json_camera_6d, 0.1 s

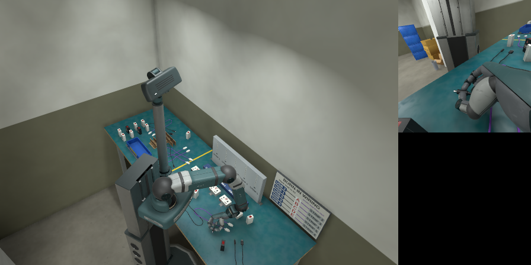R 85 607 1737, -35 93 -10, -89 -30 35, 0, tips 18 33 107, 19 54 109, 7 44 67. Base. Camera 1617, 1 -76 -65
{"arm": {"position": [0.085, 0.607, 1.737], "rotation": [-0.299, -0.210, -0.931, -0.888, -0.297, 0.353], "gripper": 0.000, "thumb": [0.018, 0.033, 0.107], "index": [0.019, 0.054, 0.109], "middle": [0.007, 0.044, 0.067]}, "base": [0.000, 0.000, 0.000]}

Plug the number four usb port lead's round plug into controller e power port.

{"arm": {"position": [0.086, 0.590, 1.722], "rotation": [-0.362, -0.164, -0.918, -0.885, -0.250, 0.394], "gripper": 0.000, "thumb": [0.019, 0.046, 0.100], "index": [0.023, 0.038, 0.098], "middle": [0.007, 0.044, 0.065]}, "base": [0.000, 0.000, 0.000]}
